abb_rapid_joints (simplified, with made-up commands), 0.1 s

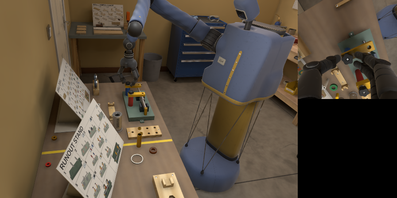R joints 128 46 -131 112 -70 19 20, 712 -343 135, 0 0 -100, -63 77 0, 38, tips 0 -31 177, 15 29 178, -15 30 178. Torso joints 597. Base. Camera 1402 783 845, -52 -67 -53, -82 57 8
MoveAbsJ [128.3,46.4,-131.1,111.6,-70.4,19.2,19.8], v10, fine, tool0;
g_MoveTo 37.6;
Set_thumb [0.0,-30.6,177.1];
Set_index [15.2,29.3,177.8];
Set_middle [-15.2,29.7,178.3];
Set_torso [597.4];
Set_base [0.0,0.0,0.0];

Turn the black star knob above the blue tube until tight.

MoveAbsJ [129.6,45.5,-133.3,111.7,-68.6,19.7,-3.2], v100, fine, tool0;
Set_thumb [0.0,-30.5,177.1];
Set_index [15.2,29.4,177.7];
Set_middle [-15.2,29.2,178.4];
Set_base [-0.1,-0.1,0.0];
